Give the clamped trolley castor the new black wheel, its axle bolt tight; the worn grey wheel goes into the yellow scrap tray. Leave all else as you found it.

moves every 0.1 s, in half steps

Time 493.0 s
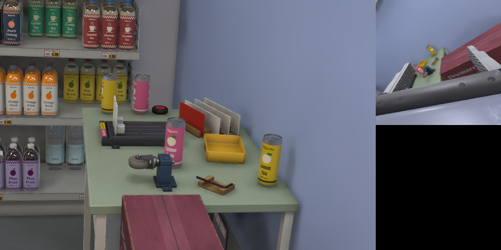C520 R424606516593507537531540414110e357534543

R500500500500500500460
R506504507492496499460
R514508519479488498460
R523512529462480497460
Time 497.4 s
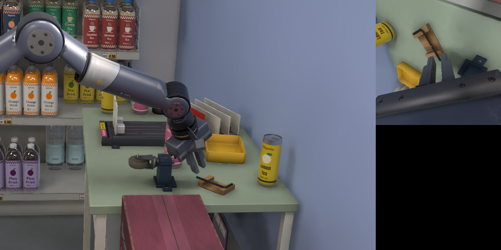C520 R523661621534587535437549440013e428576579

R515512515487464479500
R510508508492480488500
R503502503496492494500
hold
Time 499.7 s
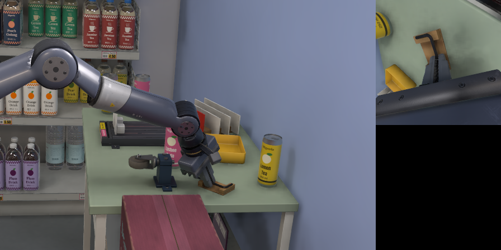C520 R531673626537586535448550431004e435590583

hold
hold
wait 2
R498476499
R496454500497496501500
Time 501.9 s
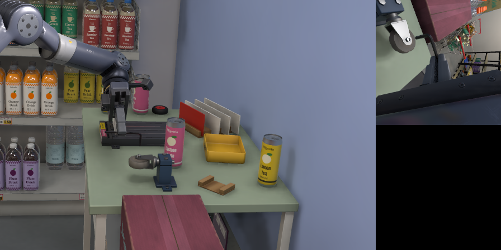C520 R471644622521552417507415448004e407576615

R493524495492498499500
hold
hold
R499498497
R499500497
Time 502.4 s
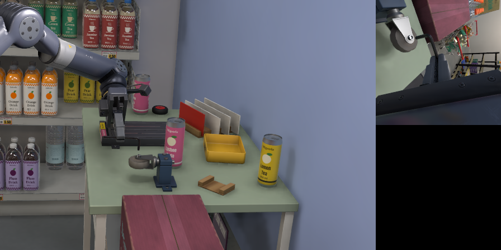C520 R471646622521550416507414450004e407578617

R503506499500498500500
R505512498
R503512497500498500500
R502510496
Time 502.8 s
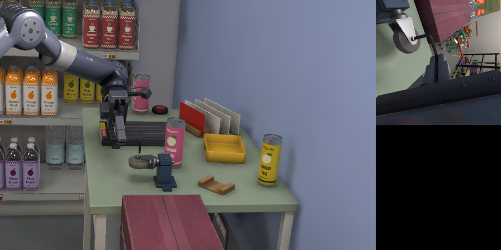C520 R472648622522550416508413451004e407579617

R500506496
R499506493
R498506495
R499506497
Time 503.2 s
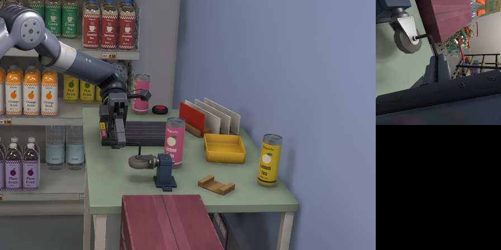C520 R471649622523550416508413450004e407579617

hold
R499500497500500500500
hold
hold
R500500496500496500500
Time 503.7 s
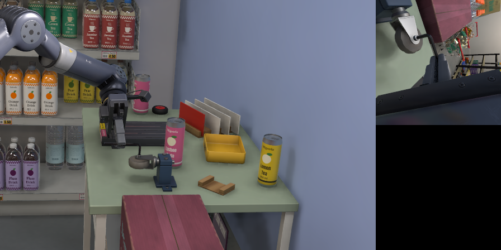C520 R472650622523549416508413451004e408580617

R501500492500488500500
R502500490502480501500
R503500488501476503500
R503500488499476502500
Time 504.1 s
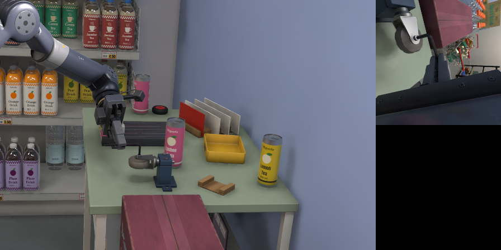C520 R472650620535549421515413452004e405574616

R503500488499476502500
R504500486501474503500
R504500486501474503500
R505500487499474502500
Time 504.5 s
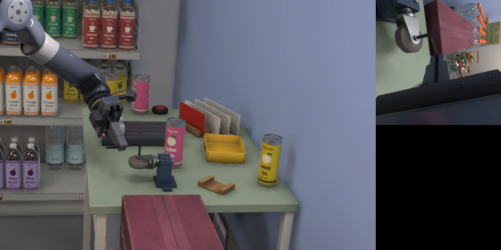C520 R473650618549549428523413456004e401568613

R505500489499474502500
R505500487501474503500
R505500489501474503500
R505500489499476502500
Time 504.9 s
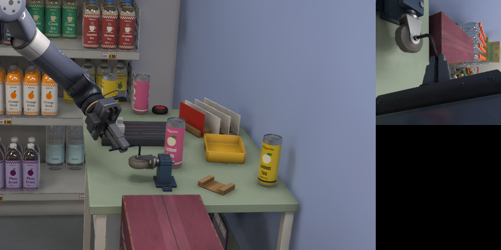C520 R475650617563549439530413461004e398562609

R505500489499476502500
R506500490498476504500
R506500490498476504500
R504500491499478502500
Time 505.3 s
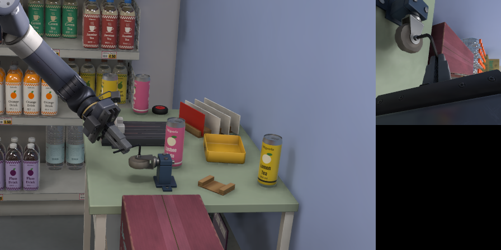C520 R477650615573549452537413468004e397558605

R504500491499480502500
R500500494498488504500
R498500495
hold
hold
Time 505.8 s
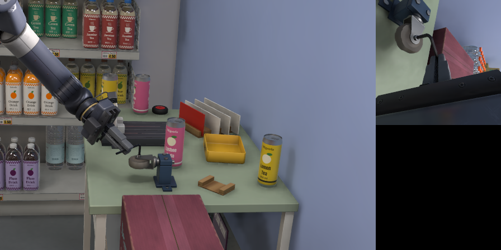C520 R478650615576549457540413470004e396555602

R496498498497506501500
R496496500498512499500
R496492500498512499500
R498486499500508500500
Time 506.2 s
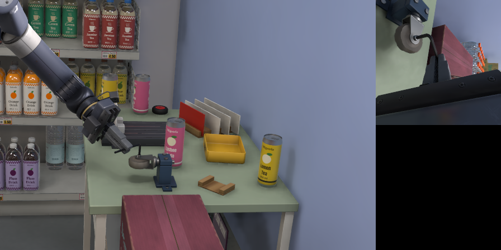C520 R477649615573548452538413469004e396557604

R503474499506508500500
R507466499516514502500
R515474500530526506500
R527486503542538509500
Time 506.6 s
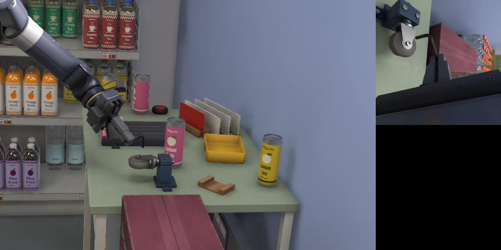C520 R479644615566556450535418454004e395554601

R540496504546542509500
R550500506548542505500
R557506509549542503500
R565510510550542504500
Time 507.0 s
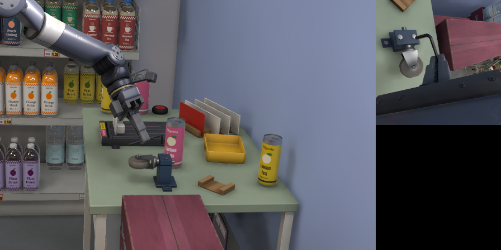C520 R489644617548576456519443420004e403558598

R571516512550540504500
R574518514551540502500
R579522514550542499500
R579526514550542499500
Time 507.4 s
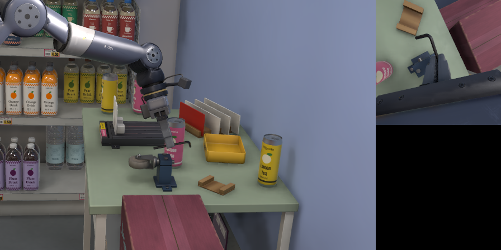C520 R506648620535591476492477403004e416568595

R574530514551540497500
R572532515551540497500
R567534515552540496500
R564538514552540496500
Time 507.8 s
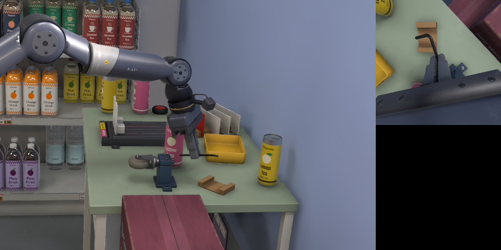C520 R522655624532595502462515409004e427580590

R553540513550538495500
R543544511550538495500
R529554508541530495500
R516560504528520495500
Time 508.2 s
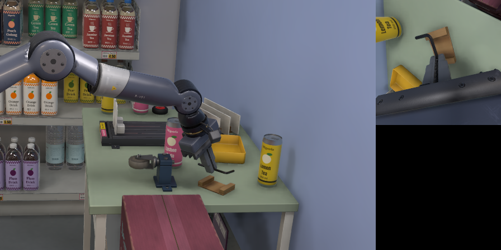C520 R532665626539589525442545432004e433588586

R505548504514510497500
R499528502504504500510
R496512498500500500506
R496504498
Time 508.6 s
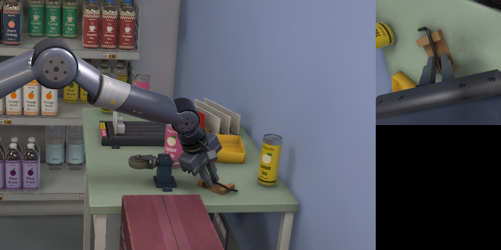C520 R533673627541586529440550438013e434591585

hold
hold
hold
hold
R488478493500502500500
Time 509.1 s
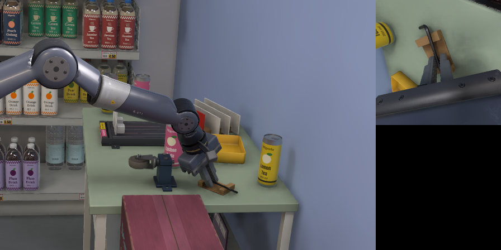C520 R532673627541587529440549438010e434591585

R479460487503508503514
R478456486511526511500
R478470491518546518500
R481478494523556523500
